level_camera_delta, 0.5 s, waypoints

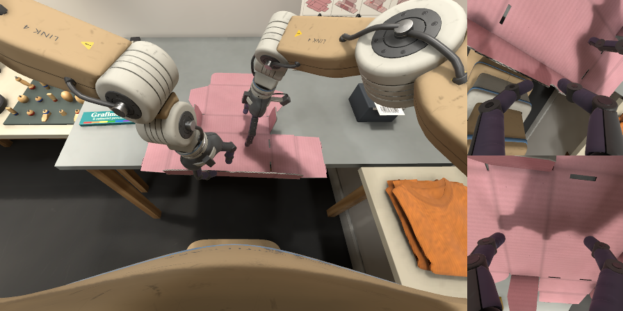R 42 521 405, -19 98 1, 2 2 -100, 108, tips 0 -63 147, 0 62 147. L -33 469 237, 28 95 17, 77 -32 55, 32, tips 0 25 146, 0 -24 146. Base. Head 0 60. Camera 563, 0 87 50, 100 0 0

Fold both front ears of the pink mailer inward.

R532431458499502498469t500513499i500480499 L448485503485461503498t500499501i500501500 B500500500 E500499
